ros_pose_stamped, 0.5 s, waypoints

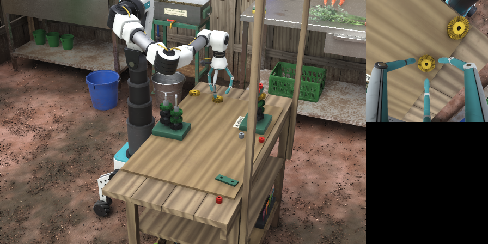R 478 -34 58, 0 0 -100, -4 100 0, 74, tips 0 -43 199, 37 22 200, -37 21 199. Base. Camera 1268 -2302 1290, -34 79 -51, 92 40 0
pose: {position: {x: 0.4779, y: -0.0342, z: 0.0576}, orientation: {x: -0.021, y: 1.000, z: 0.000, w: 0.000}}
gripper: {position: 0.0737}
thumb: {thumb_x: 0.0000, thumb_y: -0.0433, thumb_z: 0.1991}
index: {index_x: 0.0374, index_y: 0.0217, index_z: 0.1998}
middle: {middle_x: -0.0374, middle_y: 0.0214, middle_z: 0.1993}
base: {forward: 0.0000, left: 0.0000, turn_left: 0.000}

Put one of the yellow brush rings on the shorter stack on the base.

pose: {position: {x: 0.4766, y: -0.0363, z: 0.0262}, orientation: {x: -0.021, y: 1.000, z: 0.000, w: 0.000}}
gripper: {position: 0.0740}
thumb: {thumb_x: 0.0000, thumb_y: -0.0437, thumb_z: 0.1995}
index: {index_x: 0.0370, index_y: 0.0217, index_z: 0.1999}
middle: {middle_x: -0.0370, middle_y: 0.0212, middle_z: 0.1997}
base: {forward: 0.0000, left: -0.0001, turn_left: 0.000}
